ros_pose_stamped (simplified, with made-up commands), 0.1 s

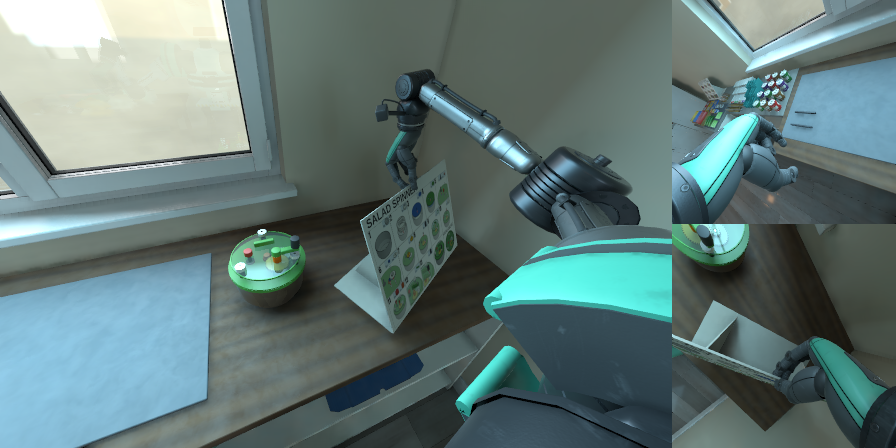R 429 -521 323, -63 -13 -76, 77 1 -64, 0, tips 16 41 124, 25 52 125, 9 55 124, -10 43 56, -22 42 51. L 390 428 352, 0 0 -100, -86 -51 1, 21, tips 15 -22 125, 15 -72 125, 7 -43 74, -10 -40 66, -22 -39 60. Base. Head -35 35. Camera 96 -50 611, 64 -47 -61, -57 -82 3
right_pose: {position: {x: 0.4293, y: -0.5214, z: 0.3227}, orientation: {x: -0.643, y: -0.684, z: 0.281, w: 0.197}}
right_gripper: {position: 0.0000}
right_thumb: {thumb_x: 0.0156, thumb_y: 0.0409, thumb_z: 0.1239}
right_index: {index_x: 0.0251, index_y: 0.0519, index_z: 0.1245}
right_middle: {middle_x: 0.0092, middle_y: 0.0549, middle_z: 0.1241}
right_ring: {ring_x: -0.0098, ring_y: 0.0428, ring_z: 0.0557}
right_little: {little_x: -0.0219, little_y: 0.0415, little_z: 0.0506}
left_pose: {position: {x: 0.3895, y: 0.4278, z: 0.3520}, orientation: {x: 0.868, y: -0.497, z: -0.001, w: 0.003}}
left_gripper: {position: 0.0206}
left_thumb: {thumb_x: 0.0150, thumb_y: -0.0218, thumb_z: 0.1246}
left_index: {index_x: 0.0149, index_y: -0.0718, index_z: 0.1250}
left_middle: {middle_x: 0.0066, middle_y: -0.0431, middle_z: 0.0745}
left_ring: {ring_x: -0.0097, ring_y: -0.0400, ring_z: 0.0662}
left_little: {little_x: -0.0216, little_y: -0.0391, little_z: 0.0596}
base: {forward: 0.0000, left: 0.0000, turn_left: 0.000}
head: {pan: -0.605, tilt: 0.610}

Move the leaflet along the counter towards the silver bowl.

right_pose: {position: {x: 0.4231, y: -0.5148, z: 0.3229}, orientation: {x: -0.689, y: -0.636, z: 0.271, w: 0.215}}
right_thumb: {thumb_x: 0.0240, thumb_y: 0.0740, thumb_z: 0.1059}
right_index: {index_x: 0.0198, index_y: 0.0372, index_z: 0.1174}
right_middle: {middle_x: 0.0055, middle_y: 0.0403, middle_z: 0.1165}
right_ring: {ring_x: -0.0099, ring_y: 0.0430, ring_z: 0.0557}
right_little: {little_x: -0.0212, little_y: 0.0407, little_z: 0.0513}
left_pose: {position: {x: 0.3892, y: 0.4281, z: 0.3520}, orientation: {x: 0.868, y: -0.497, z: 0.000, w: 0.003}}
left_gripper: {position: 0.0204}
left_thumb: {thumb_x: 0.0152, thumb_y: -0.0220, thumb_z: 0.1246}
left_index: {index_x: 0.0148, index_y: -0.0714, index_z: 0.1250}
left_middle: {middle_x: 0.0065, middle_y: -0.0432, middle_z: 0.0747}
left_ring: {ring_x: -0.0097, ring_y: -0.0400, ring_z: 0.0663}
left_little: {little_x: -0.0214, little_y: -0.0391, little_z: 0.0596}
base: {forward: 0.0001, left: 0.0001, turn_left: 0.000}
